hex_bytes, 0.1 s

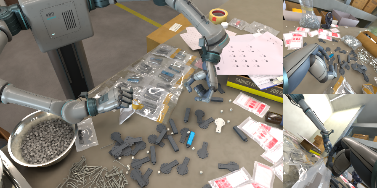R -61 687 584, 81 57 16, 56 -82 12, 0, tips 17 40 104, 20 51 102, 7 32 70, -8 29 64, -17 31 56. L 141 656 569, -74 61 -30, -54 -28 79, 7, tips 18 -29 104, 18 -67 105, 6 -36 86, -9 -32 78, -18 -32 70. Camera 1562, -4 74 67, 100 5 0

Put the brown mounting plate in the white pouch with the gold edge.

800800800800800800FFF80080080080080080080080080080080080080080080079C7817C78B375B777EAE800800800800800800800800800800800800800800800
